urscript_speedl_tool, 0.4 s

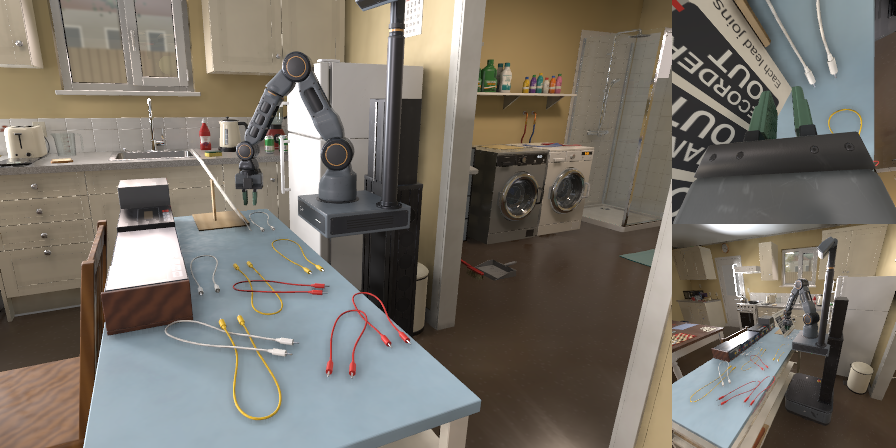R -316 365 1538, 0 100 -2, 100 0 5, 22. Base. Camera 472, 0 28 96, 100 -1 0

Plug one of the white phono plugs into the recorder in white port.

speedl(in_tool([-0.028, 0.053, 0.066, -0.02, 0.03, -0.72]), a=5)
rq_move(196)
set_base([0.000, 0.000, 0.000])
